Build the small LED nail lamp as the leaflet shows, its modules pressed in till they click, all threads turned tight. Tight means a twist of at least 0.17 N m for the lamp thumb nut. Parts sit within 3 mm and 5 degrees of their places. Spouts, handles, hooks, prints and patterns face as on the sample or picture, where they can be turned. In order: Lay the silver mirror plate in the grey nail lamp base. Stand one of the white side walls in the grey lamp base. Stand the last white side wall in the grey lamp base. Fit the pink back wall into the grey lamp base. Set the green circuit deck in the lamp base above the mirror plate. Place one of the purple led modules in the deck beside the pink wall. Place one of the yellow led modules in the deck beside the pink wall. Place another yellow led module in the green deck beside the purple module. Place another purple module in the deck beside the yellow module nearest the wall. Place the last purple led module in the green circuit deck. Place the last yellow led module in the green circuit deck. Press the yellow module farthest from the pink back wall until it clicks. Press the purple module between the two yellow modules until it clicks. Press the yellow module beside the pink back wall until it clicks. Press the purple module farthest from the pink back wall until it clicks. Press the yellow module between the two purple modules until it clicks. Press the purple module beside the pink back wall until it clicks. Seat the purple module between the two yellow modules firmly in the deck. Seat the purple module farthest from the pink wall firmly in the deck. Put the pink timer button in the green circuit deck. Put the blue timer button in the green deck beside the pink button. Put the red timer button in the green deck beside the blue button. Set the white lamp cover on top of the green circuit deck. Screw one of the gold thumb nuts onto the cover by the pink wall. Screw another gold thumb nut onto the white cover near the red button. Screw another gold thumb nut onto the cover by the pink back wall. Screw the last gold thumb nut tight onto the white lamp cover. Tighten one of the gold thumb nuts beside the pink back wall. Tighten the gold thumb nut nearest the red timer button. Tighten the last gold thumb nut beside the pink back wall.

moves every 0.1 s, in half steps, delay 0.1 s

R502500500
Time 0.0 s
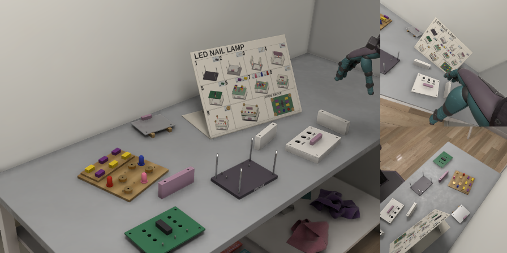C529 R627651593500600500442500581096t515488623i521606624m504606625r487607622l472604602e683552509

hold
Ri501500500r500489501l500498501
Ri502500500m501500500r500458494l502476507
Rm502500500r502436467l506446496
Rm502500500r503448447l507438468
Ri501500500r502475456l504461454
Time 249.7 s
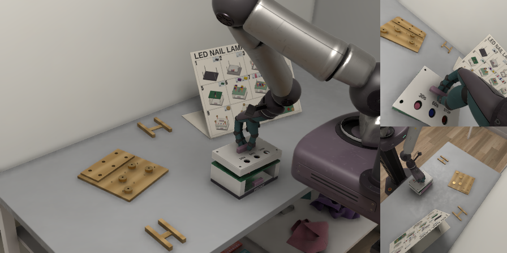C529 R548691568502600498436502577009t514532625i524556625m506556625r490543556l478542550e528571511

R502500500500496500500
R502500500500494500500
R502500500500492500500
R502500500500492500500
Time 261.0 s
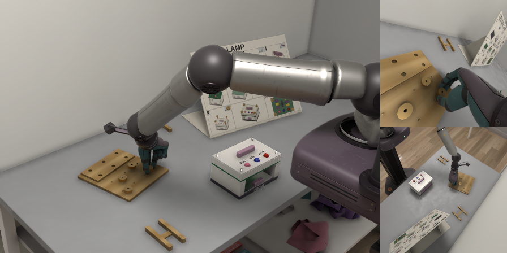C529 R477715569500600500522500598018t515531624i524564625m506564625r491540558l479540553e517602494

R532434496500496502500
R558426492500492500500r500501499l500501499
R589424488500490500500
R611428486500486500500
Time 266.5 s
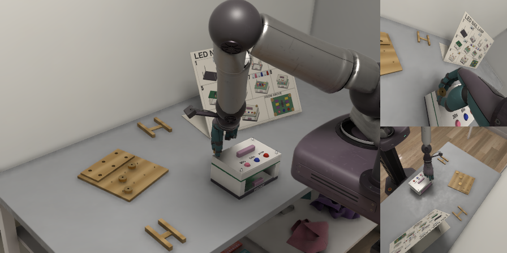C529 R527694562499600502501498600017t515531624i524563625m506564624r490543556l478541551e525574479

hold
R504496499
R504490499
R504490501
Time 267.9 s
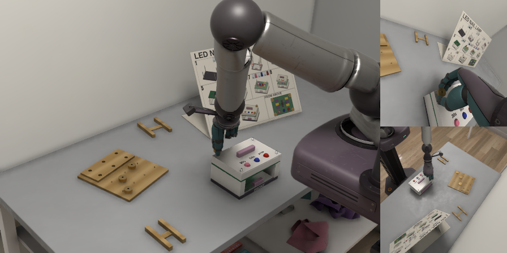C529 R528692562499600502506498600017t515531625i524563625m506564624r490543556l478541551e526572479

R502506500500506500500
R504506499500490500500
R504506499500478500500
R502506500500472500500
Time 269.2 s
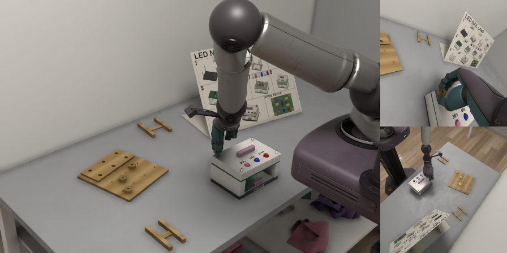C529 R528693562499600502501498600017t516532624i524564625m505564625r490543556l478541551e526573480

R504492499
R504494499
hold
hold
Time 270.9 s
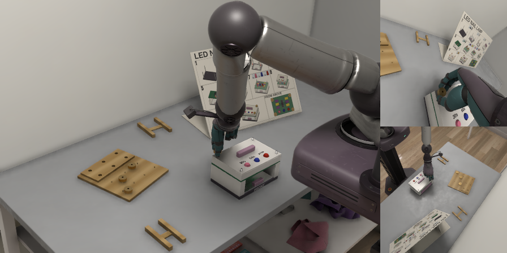C529 R528694562499600503502497600017t515531624i524563625m506564624r490543556l478541551e525574478

hold
hold
R504496497
R504488499
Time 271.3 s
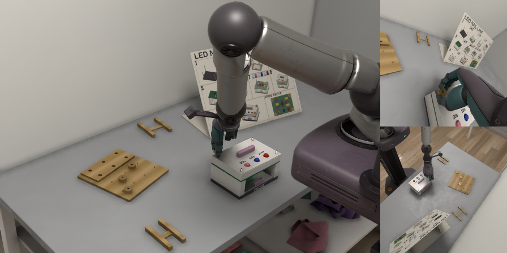C529 R528694562499600503501497600017t514531625i524563625m506564625r490543556l478541551e525575478

hold
Rt502510497
hold
R502496500
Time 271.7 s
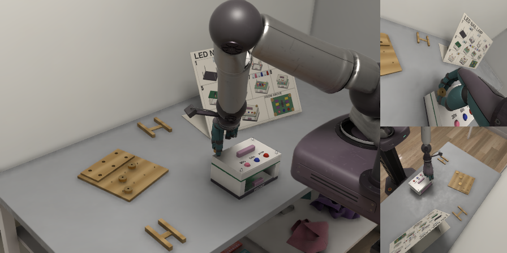C529 R528693562499600503501497600017t514531625i524563625m506564625r490543556l478541551e526573478

hold
R502498500
R502500500500508500500
R502500500502520500500
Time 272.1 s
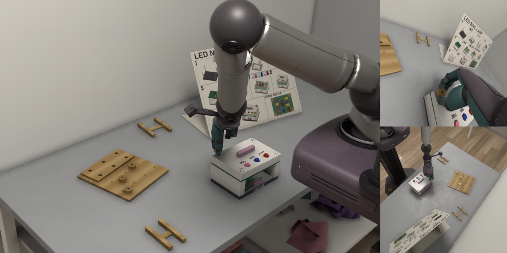C529 R528692562499600503501497600017t515531625i524563625m506564625r490543556l478541551e526573478

R502502498502528502500
R502504498502528502500
R502506498502516500500
R502506500502498500500
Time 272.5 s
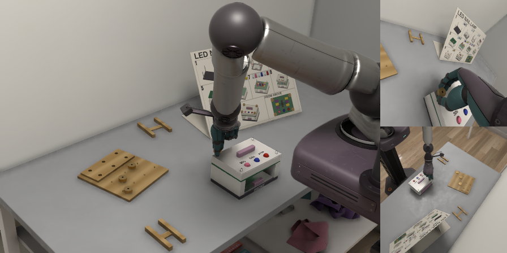C529 R527693562499600504514496599017t515531625i524563625m506564625r490543556l478541551e526575476

R502506502500482498500
R502506502500474500500
R504506499500474500500
hold
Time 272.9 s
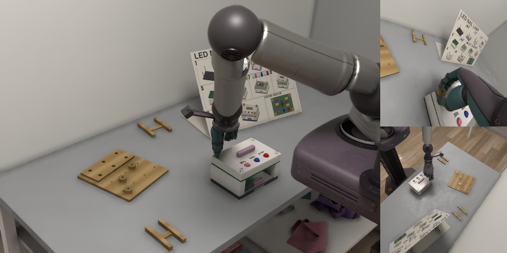C529 R527694562499600505506495600017t515531625i524563625m506563625r490543556l478541551e525576476

hold
R502504500
hold
hold
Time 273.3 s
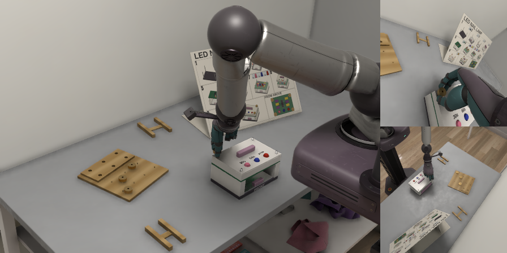C529 R527694562499600505501495600017t515531624i524563625m506563625r490543556l478541551e525576476

R504502499500504500500
R504502499500508500500
R504502499500514500500
R504502499500520500500
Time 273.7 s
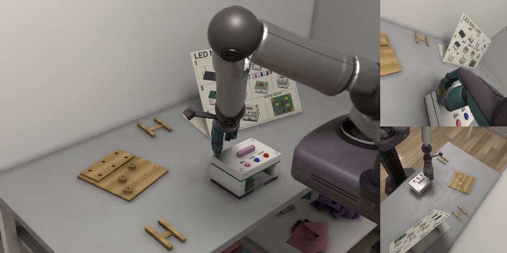C529 R527694562499600505503495600017t515531624i524563625m506563625r490543556l478541551e525576476

R504502499500524500500
R504502499500522500500
R505502497
R505502497500502500500
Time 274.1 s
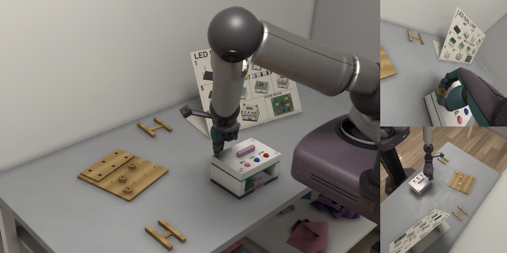C529 R528694562500600505515495599017t515531624i524563625m506564625r490543556l478541551e525576475

R504504499500490500500
R504504499500482500500
R502506500500478500500
R504506499500476498500
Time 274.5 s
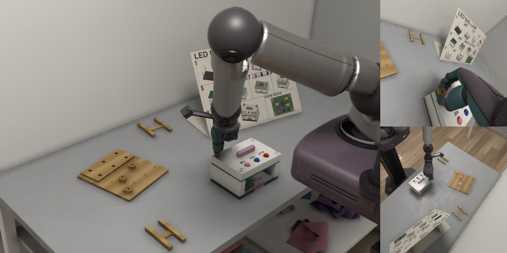C529 R528694562500600505512495599017t515531624i524563625m506564625r490543556l478541551e525576475

hold
hold
R502504500498496500500
hold
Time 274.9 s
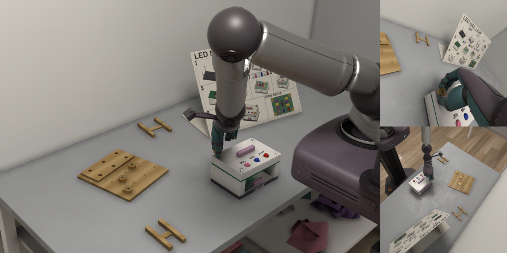C529 R528694562500600505501495600017t516531624i524563625m506563625r490543556l478541551e525576476

hold
hold
R504502497
R504502497500498500500
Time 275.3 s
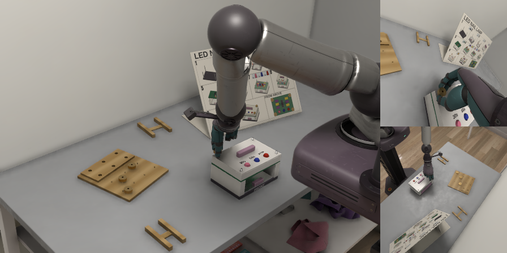C529 R528694562499600504501496600017t515531624i524563625m506563625r490543556l478541551e525576476

R504500497500492500500e498510488
R504502497500484500500e496512491
R504502497500478500500
R504502497500478500500
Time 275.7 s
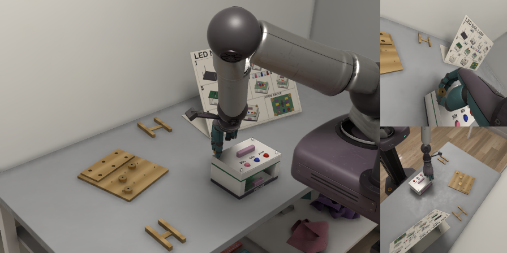C529 R528694562499600505496495600017t515531624i524563625m506564625r490543556l478541551e525576476

R504500497500486500500
R504500497500498500500
R504500499500508500500
R502500500500514500500
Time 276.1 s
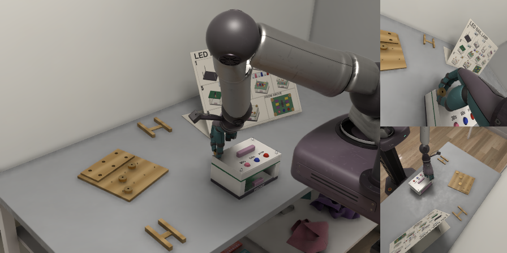C529 R528694562499600505489495599017t515531624i524563625m506564625r490543556l478541551e524578475

R502502500500518500500
R502502500500518502500
hold
hold
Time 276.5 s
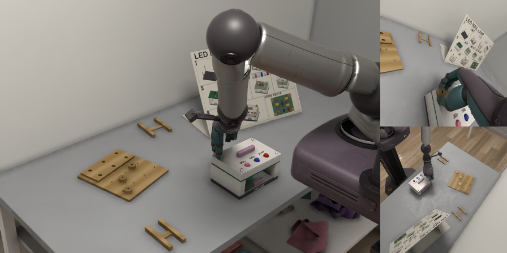C529 R528695562500600505499495600017t515531624i524563625m506564625r490543556l478541551e525577475

R502498502500504500500
hold
hold
hold
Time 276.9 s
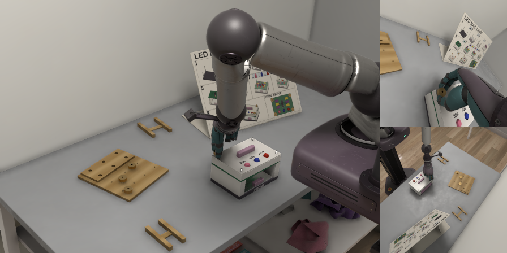C529 R528695562500600505501495600017t515531624i524563625m506564625r490543556l478541551e525577475

R502502500
hold
R504504499
hold
hold
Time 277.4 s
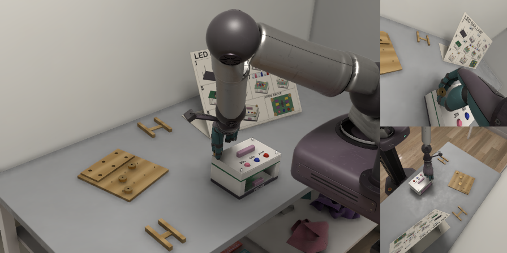C529 R528695562500600505501495600017t515531624i524563625m506564625r490543556l478541551e524578475

hold
R502498502494500499500t500512497m499494498
R501496504490506500500t500512496
R499494506490546502500
R501496506494590501500
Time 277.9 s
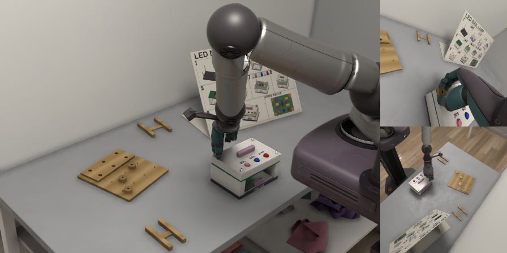C529 R528695562500600502503498600017t515531624i524563625m506563625r490543556l478541551e525576478

R500496502498626500500t502514496m500496498
R502496500498644500500e488518541
R502496500498650500500
R502496500498652500500
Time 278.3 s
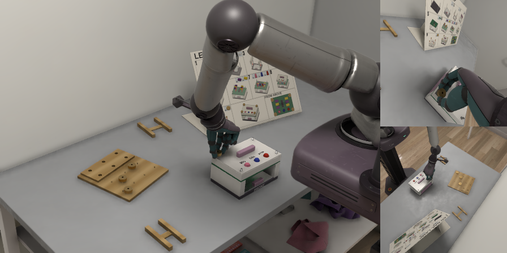C529 R527695562499600500563500577017t513530624i524561624m506562624r490543556l478541551e524574483

R502496500498652500500
R502496500498652500500
R504496499498652500500
R504496499498652500500
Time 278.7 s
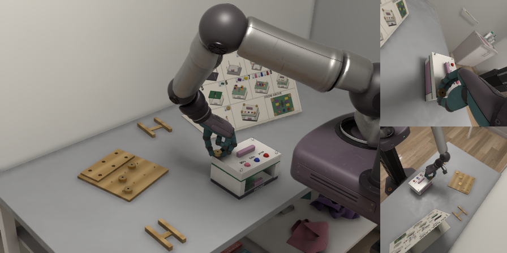C529 R527695562499600501599501515017t513530624i524562625m506563624r490543556l478541551e522581496

R504496499498652498500
R504496499496644499500t503511497i499497499m500497499
R502492500496604501500t501504499i500499500m500499500
R502488500498552500500t500499500i500501500m500501500
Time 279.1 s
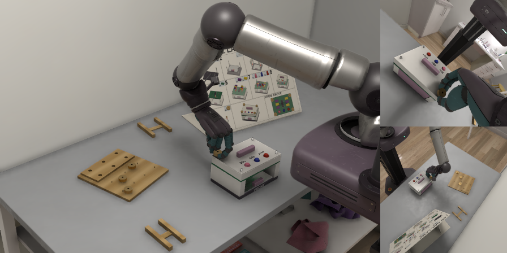C529 R528695562500600501572500431017t514530624i524562625m506563624r490543556l478541551e523585513

R502488498500480500500t500497500i500503500m500503500
R502492498500418500500t500497500i500503500m500503500
R502498498500376500500i500503500
R502498500500358500500i500501500m500500499
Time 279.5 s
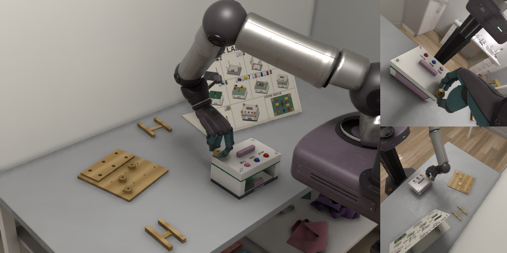C529 R528694562500600500580500439024t513527624i524565625m506566625r490543556l478541551e524584515

R502498500500352500500t501498500i500501500m501500500r500499502l500499501
R502498500500350500500t501499500m500501500r500500503l500500503
R502498500502348500500i500501501r500499504l500499503
R502498500502348500500t501500500m500501501r500497504l501498506
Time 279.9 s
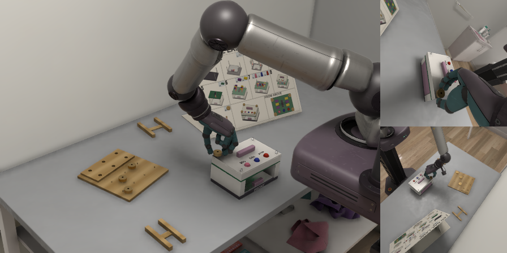C529 R528694562499600500599501516026t514525624i524566625m506567625r490543558l478541553e522580498

R502498500502348500500i499501500r500497504
R500498498502348500500r500499503l500500503
R502498498502348500500r500500502l500500502
R501498496502356500500t500506500i500496500m500495500r500500504l500500502
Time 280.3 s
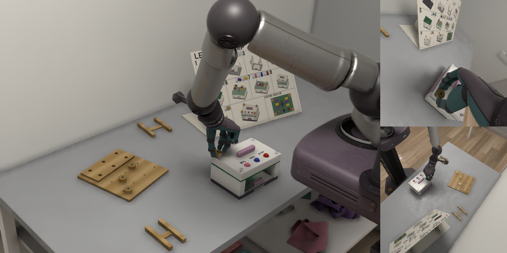C529 R528694563499600500555501584027t515525624i523567625m506568625r490540563l478539558e525573485

R503502493500394500500t500501500
R503506493m500495500
Rt500503499i500501500m500499499
R502504500500500502500t500508498i500498499m500497498r500501499l501500499
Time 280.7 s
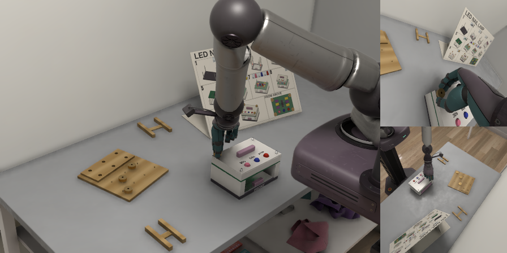C529 R528694562500600499503501600022t515527625i524564625m506563626r490540566l478539560e526572482

R500502500502544502500t501513497i499496499m500496498r500500497l501500497
R500500502500590502500t501509498
R500500500500626500500t501510498m500496499r500500497e491514516
R502500500498644500500t503512497r500500497l501500497
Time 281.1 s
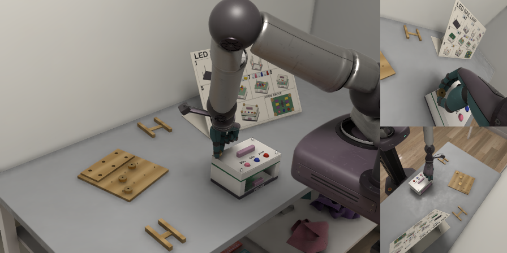C529 R527695562500600500520500598018t514529624i523563625m506562625r490540564l479539557e525573481

R502500500498650500500t503514496i500497499m500495498r500500497
R502500500498652500500t504514496r500500497
R502498500498652498500r500500497l500500498
R502498500498652498500l500500498
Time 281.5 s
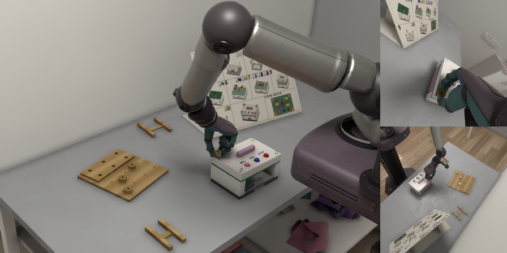C529 R527695562499600501589501545017t514530624i524562625m506563625r491540560l480539554e523577488

R502498500498652498500t504513497i499496499m500494498r500501497
R504498501498650500500l500501498
R504498501498636500500
R504498501498618500500
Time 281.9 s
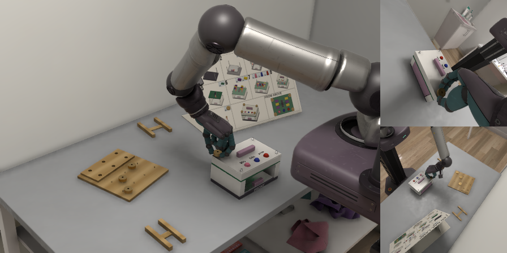C529 R527695562500600501597501474017t514531624i524563625m507563625r491540557l479539552e521584504

R504498501498594500500r499501499l500501499
R504498501498572500500
R504500501498546500500
Rr500502500l500501500
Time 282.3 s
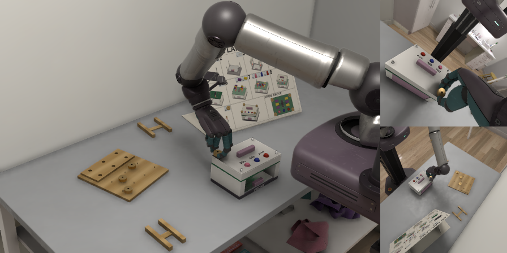C529 R527695562500600500565500424017t515530624i523563625m507563625r490541556l479541551e524585516

hold
hold
hold
R502494500t503509498i500496499m499495499
R502492500500494500500t501503499i500499499m500498499
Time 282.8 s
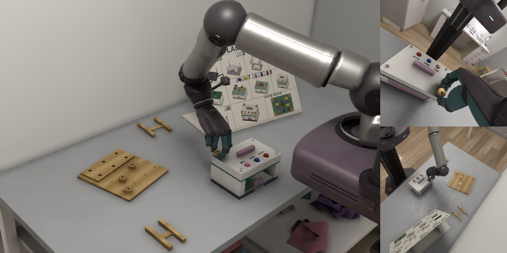C529 R527695562500600500559500420017t515530624i523563625m507563625r490543556l478542551e524585519

R502492500500454500500t500499500i500501500m500501500
R502494500500410502500t500497500i500503500m501503500
R502494500500374502500t500497500i500503500m500503500
R502496500500358500500
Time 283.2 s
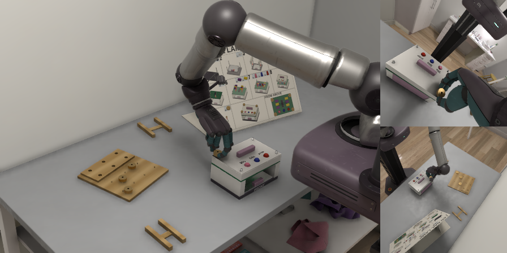C529 R527694562500600500569500427020t515529624i524564625m506564625r490543556l478542551e523584515

R502498500502352500500m500502500r500499501l500499501
R502498500502350500500r500499502l500500503
R502498500502348500500i500501501m500501500r500498506l500499503
R502498498502348498500r500500505l501498506
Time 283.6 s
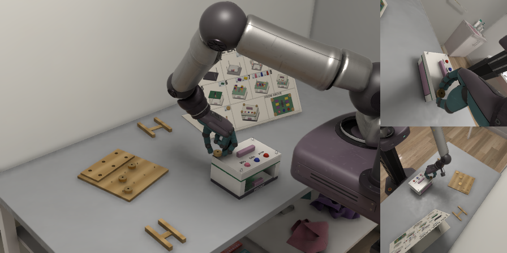C529 R528694562499600500600501505026t515526624i524567625m507567625r490542557l478541552e522580498

R502498498502348498500r500499503
R502498498502348500500r500500502
R502498498502348500500r500500502l500500502
R502500498500356500500i500494500m500495500r500499504l500500502
